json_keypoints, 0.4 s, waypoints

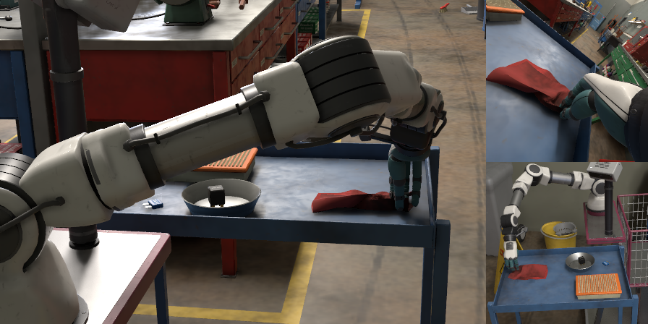R 741 473 23, 0 0 -100, -4 100 0, 0, tips 15 38 126, 24 50 126, 5 54 126, -13 47 122. Camera 727 -925 576, -18 93 -32, 98 18 -3
{"arm": {"points": [741.5, 473.0, 142.7, 741.8, 462.9, 22.8, 741.0, 482.9, 22.7], "thumb": [15.4, 38.3, 126.1], "index": [24.5, 50.4, 125.8], "middle": [4.9, 53.6, 126.5], "ring": [-12.6, 47.5, 122.0]}}

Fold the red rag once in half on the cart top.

{"arm": {"points": [731.4, 482.3, 173.5, 731.7, 472.3, 53.5, 730.9, 492.3, 53.5], "thumb": [17.8, 66.5, 115.1], "index": [19.6, 35.8, 119.1], "middle": [5.0, 44.2, 121.6], "ring": [-12.6, 47.4, 122.0]}}
